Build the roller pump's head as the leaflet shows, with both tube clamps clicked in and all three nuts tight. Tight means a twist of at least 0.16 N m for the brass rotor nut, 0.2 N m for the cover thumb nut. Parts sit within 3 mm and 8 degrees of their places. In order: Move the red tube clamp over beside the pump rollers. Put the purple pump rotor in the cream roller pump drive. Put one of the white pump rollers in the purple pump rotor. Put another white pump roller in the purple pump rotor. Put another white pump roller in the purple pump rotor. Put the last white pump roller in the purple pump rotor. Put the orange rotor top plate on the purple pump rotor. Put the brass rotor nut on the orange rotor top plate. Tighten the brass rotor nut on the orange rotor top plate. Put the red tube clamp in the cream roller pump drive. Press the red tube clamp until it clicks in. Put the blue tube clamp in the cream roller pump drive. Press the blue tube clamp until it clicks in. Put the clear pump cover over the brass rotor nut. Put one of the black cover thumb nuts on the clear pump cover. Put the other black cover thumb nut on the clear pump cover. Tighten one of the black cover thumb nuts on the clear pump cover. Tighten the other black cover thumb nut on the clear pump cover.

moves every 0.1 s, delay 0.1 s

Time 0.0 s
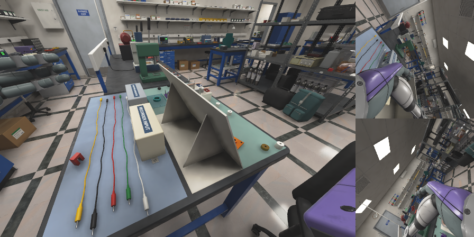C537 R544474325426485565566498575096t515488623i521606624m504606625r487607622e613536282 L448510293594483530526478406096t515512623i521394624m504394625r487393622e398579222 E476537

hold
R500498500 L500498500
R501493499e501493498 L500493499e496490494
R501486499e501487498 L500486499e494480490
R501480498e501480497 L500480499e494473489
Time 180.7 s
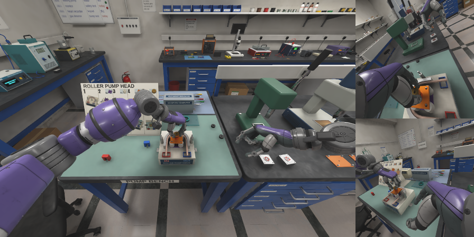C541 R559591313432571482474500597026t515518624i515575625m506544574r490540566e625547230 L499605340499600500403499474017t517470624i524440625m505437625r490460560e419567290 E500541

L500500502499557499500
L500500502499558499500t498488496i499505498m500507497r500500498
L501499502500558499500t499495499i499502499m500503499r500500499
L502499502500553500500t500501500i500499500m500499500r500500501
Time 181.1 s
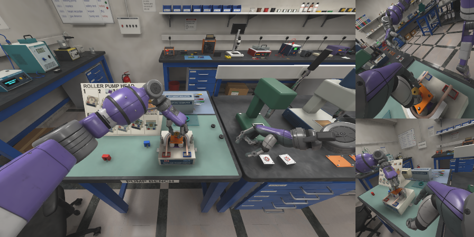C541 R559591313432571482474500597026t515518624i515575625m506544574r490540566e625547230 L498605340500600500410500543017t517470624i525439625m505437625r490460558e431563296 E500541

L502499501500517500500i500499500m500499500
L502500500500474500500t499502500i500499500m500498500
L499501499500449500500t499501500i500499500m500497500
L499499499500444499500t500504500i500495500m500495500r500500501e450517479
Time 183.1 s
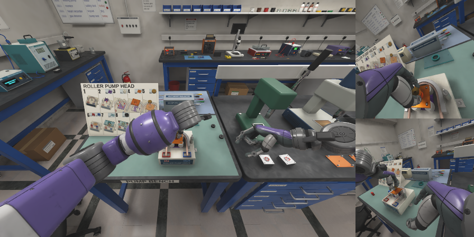C541 R559592313432571482474500597026t515518624i515575625m506544574r490540566e624547229 L499605341500600500540500409018t515470624i524439626m507436625r490460564e441577290 E500541

L498501500500538500500t500488497i498508498m499507497r500500497
L498500499500553500500i499507498r500500497e450490493
L498500499500557500500t500486497
L499501500499558500500t500485495i499509497m500508497r500500497
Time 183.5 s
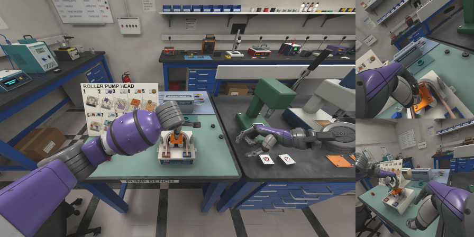C541 R559591313432571482474500597026t515518624i515575625m506544574r490540566e624547229 L499605340500600500476500403017t516470624i524439626m506437625r490460560e425574288 E500541

L499501500499557500500
L499501500500557500500t500485495r500499497
L499500500500555499500
L499500501500556499500
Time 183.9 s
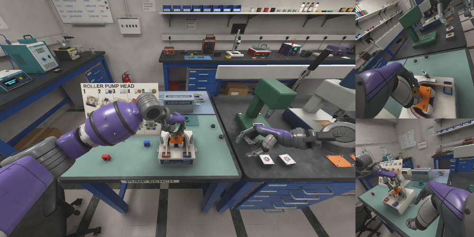C541 R559591313432571482474500597026t515518624i515575625m506544574r490540566e624547229 L499605340499600500419499441017t515469624i524439625m506437625r490459558e417569288 E500541

L500500501500555499500r500499499
L500500501499556499500
L500500501499558500500
L501500501500558500500t500492498i499504499m500504499
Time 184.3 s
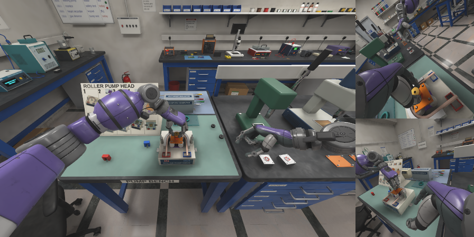C541 R559591313432571482474500597026t515518624i515575625m506544574r490540566e625547230 L498605340499600500404499527017t515470624i524439625m506437625r490458556e429562296 E500541

L501500500500557500500t499500500i500501500m500501500r500501500
Lt500501500i500499500m500499500
L501501500500491500500t500501500i500498500m500498500
L500501500500457500500t499501500i500497500m500497500e455515486
